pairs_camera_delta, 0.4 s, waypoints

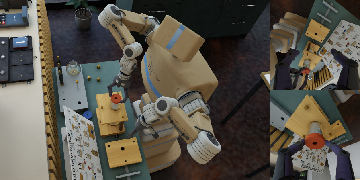R -101 43 1395, -29 75 60, 85 49 -19, 50, tips 0 -33 146, 0 33 146. L 11 191 1225, -25 42 87, -71 53 -46, 90, tips 0 54 146, 0 -53 147. Base. Camera 1436, 13 -54 -83

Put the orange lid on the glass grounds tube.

R: position x=-1 y=+3 z=+4 rotation rx=-0.1 ry=-0.1 rz=-0.1 grip=+5 thumb thumb_x=+0 thumb_y=-3 thumb_z=+0 index index_x=+0 index_y=+3 index_z=+0 | L: position x=+0 y=+0 z=+0 grip=+1 thumb thumb_x=+0 thumb_y=+0 thumb_z=+0 index index_x=+0 index_y=+0 index_z=+0 | base forward=+0 left=+0 turn_left=+0.0
